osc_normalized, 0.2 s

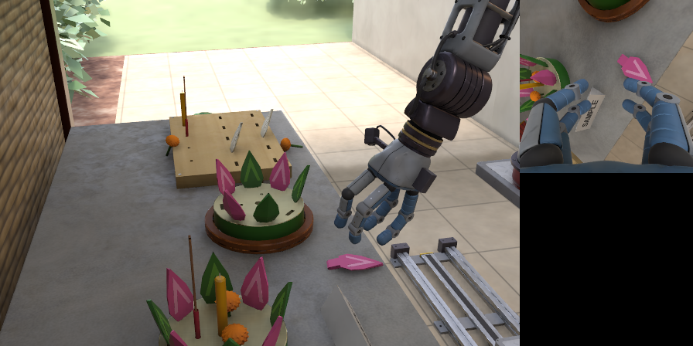R 755 170 925, 46 -4 -89, -82 -41 -40, 50, tips 18 -33 146, 18 33 146, -18 33 147, -18 -33 147. Base. Camera 1043 886 1379, -16 -89 -43, -98 18 -2

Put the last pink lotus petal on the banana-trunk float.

[-0.011, -0.044, -0.044, -0.194, -0.065, 0.333, 0.21, 0.000, 0.000, 0.000, 0.000, 0.000, 0.000, 0.000, 0.000, 0.000, 0.000, 0.000, 0.000, 0.000, 0.000, 0.000]
